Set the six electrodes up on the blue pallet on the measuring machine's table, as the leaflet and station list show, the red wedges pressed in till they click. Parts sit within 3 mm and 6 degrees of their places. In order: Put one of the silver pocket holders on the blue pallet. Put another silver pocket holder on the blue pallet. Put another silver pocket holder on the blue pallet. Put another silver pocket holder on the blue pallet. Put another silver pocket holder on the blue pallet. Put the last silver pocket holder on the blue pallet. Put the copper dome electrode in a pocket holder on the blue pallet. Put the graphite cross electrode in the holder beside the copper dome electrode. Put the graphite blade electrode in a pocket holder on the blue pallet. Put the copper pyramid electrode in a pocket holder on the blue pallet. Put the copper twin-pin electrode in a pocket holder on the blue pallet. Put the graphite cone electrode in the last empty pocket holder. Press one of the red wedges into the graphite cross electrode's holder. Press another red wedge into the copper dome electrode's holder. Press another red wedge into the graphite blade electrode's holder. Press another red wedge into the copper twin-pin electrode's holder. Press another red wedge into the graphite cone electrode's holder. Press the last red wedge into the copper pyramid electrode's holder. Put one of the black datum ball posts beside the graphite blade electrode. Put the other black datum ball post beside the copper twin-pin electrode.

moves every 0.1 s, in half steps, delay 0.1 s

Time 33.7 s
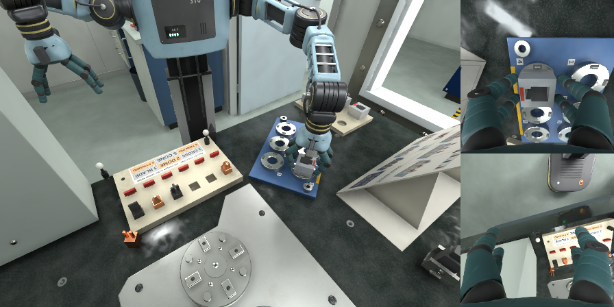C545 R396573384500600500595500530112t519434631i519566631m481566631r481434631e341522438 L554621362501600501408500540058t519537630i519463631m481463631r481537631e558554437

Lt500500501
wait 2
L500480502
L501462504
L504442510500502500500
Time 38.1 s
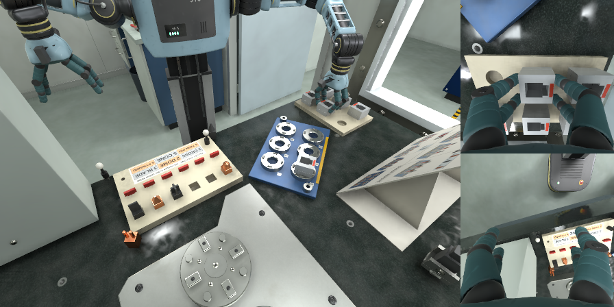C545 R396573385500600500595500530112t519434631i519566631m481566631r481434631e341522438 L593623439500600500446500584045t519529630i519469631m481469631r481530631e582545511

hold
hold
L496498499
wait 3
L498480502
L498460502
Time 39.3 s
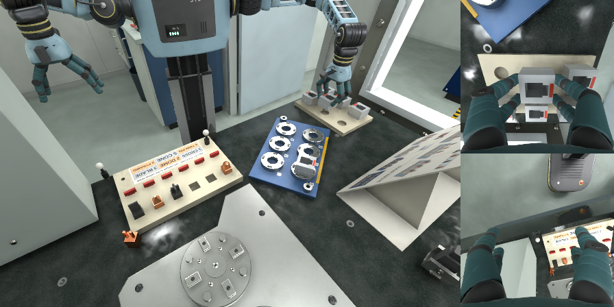C545 R396573385500600500595500530112t519434631i519566631m481566631r481434631e341522438 L593613439500600500446500584045t519529630i519469631m481469631r481530631e581544513

L500462502
hold
L498494502500500500500
hold
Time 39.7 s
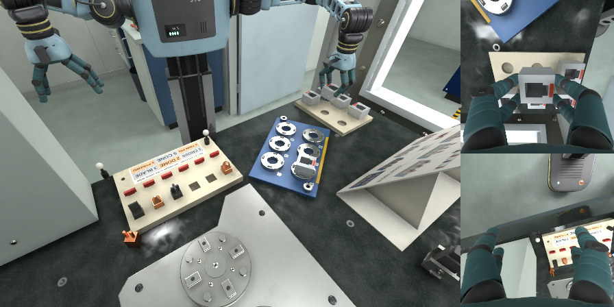C545 R396573385500600500595500530112t519434631i519566631m481566631r481434631e341522438 L593605439500600500446500584045t519529630i519469631m481469631r481530631e581543514

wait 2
L498498500500498500500
L499498496500492500500
L498496490500482500500
L497494484500472500500
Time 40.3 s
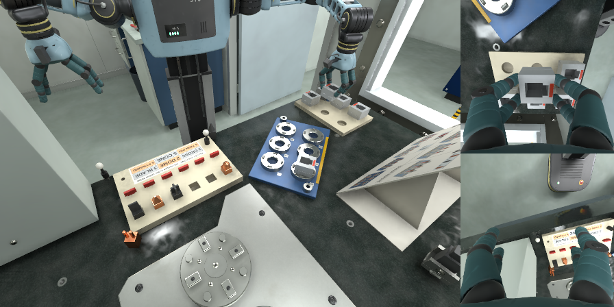C545 R396573385500600500595500530112t519434631i519566631m481566631r481434631e341522438 L593605439500600500444500583045t519529630i519469631m481469631r481530631e581543514

L496492478500460498500t500481495
L497492472500450498500
L496492466498438498500
L493490461498430498500
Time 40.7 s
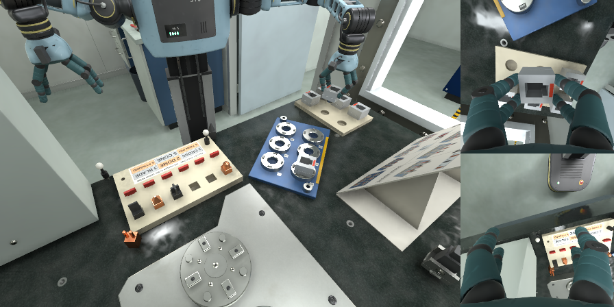C545 R396573385500600500595500530112t519434631i519566631m481566631r481434631e341522438 L593605435500600500427500569045t519529630i519469631m481469631r481530631e582543510

L490490457498420498500
L489488451500412498500
L486486446498404498500
L484486442498398498500
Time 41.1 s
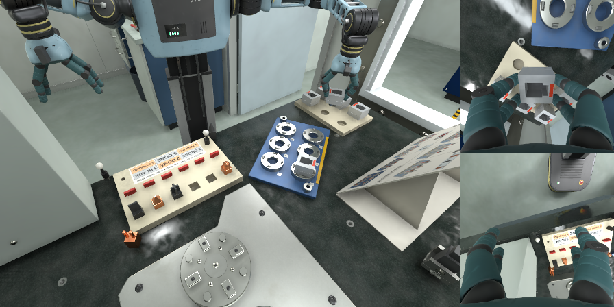C545 R396573385500600500595500530112t519434631i519566631m481566631r481434631e341522438 L592603427501600500404501528045t519529630i519469631m481469631r481530631e584544503

Re500500500 L479486441498394498500e506498440
L475484437498388498500
L473482436498384498500
L468482434496382499500
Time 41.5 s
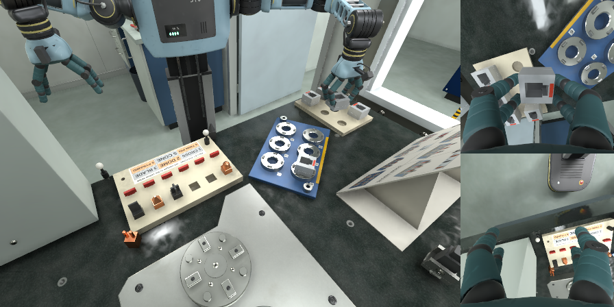C545 R396573385500600500595500530112t519434631i519566631m481566631r481434631e341522438 L589601416501600500406501465045t519529630i519469631m481469631r481530631e585545493

L464482435496382499500
L462482436496382499500
L461482438496382501500
L457484440498384500500
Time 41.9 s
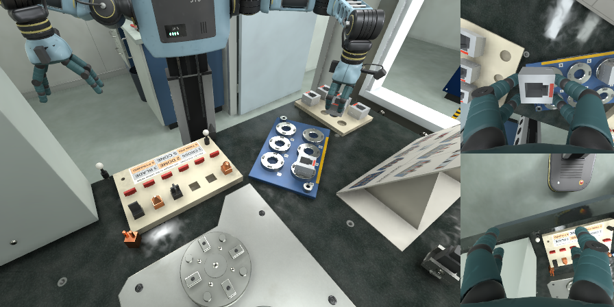C545 R396573384500600500595500530112t519434631i519566631m481566631r481434631e341522438 L583599404502600500454500411045t519529630i519469631m481469631r481530631e584545481

L456484445498388500500
L454484447498392500500
L455484451498398500500
L458484457498406500500
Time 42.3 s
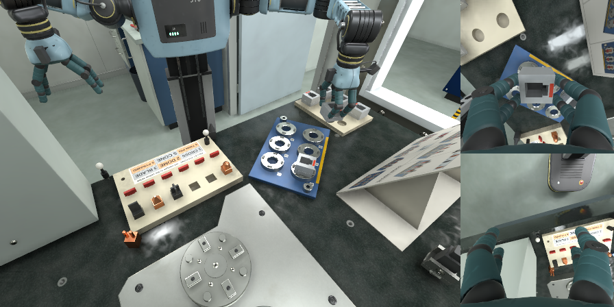C545 R396573384500600500595500530112t519434631i519566631m481566631r481434631e341522438 L576596394501600500521500402045t519529630i519469631m481469631r481530631e581545470

L461486460498412500500
L462486466498422500500
L465488472498430500500
L470490477498440500500
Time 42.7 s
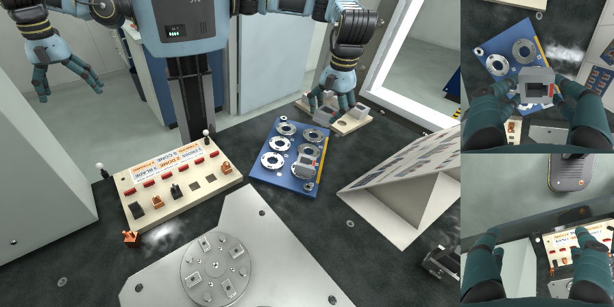C545 R396573384500600500595500530112t519434631i519566631m481566631r481434631e341522438 L568594386501600500570499428045t519529630i519469631m481469631r481530631e578545462

L475492482498450500500
L479492485498462502500
L486494490500474502500
L491494495500486500500t500482495i500532488m500532488
